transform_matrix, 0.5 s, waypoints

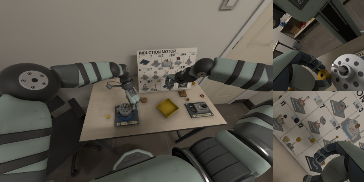R 463 -344 113, 0 0 -100, 99 -14 0, 40, tips 13 13 105, 20 66 106, 6 66 105, -8 34 55. L 386 -74 107, 0 -1 -100, 94 33 0, 18, tips 14 -23 105, 20 -54 105, 5 -54 105, -9 -36 47. Base. Head -16 51. Camera 127 -22 562, 61 -18 -78, -28 -96 0
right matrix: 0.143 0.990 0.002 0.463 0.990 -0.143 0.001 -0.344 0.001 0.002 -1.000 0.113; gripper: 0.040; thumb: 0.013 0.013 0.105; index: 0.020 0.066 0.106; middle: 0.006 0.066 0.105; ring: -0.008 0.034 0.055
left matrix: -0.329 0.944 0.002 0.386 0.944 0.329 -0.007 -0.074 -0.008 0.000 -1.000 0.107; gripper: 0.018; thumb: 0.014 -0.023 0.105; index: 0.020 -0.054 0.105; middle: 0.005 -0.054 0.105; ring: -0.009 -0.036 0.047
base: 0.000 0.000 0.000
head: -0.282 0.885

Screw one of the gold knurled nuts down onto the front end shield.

right matrix: 0.143 0.990 0.003 0.463 0.990 -0.143 0.002 -0.344 0.003 0.002 -1.000 0.113
left matrix: 0.127 0.992 -0.001 0.386 0.992 -0.127 0.003 -0.076 0.003 -0.001 -1.000 0.108; gripper: 0.004; thumb: 0.012 -0.035 0.102; index: 0.019 -0.048 0.103; middle: 0.005 -0.049 0.103; ring: -0.009 -0.035 0.047
